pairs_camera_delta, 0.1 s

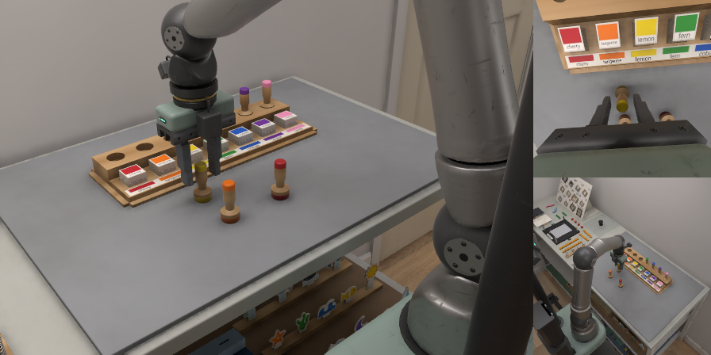R -104 -9 900, 1 86 51, 77 -33 54, 41. Camera 1371, -1 -86 -51

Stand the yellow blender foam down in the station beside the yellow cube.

position x=+0 y=+0 z=+0 rotation rx=+0.1 ry=+0.1 rz=+0.0 grip=-32
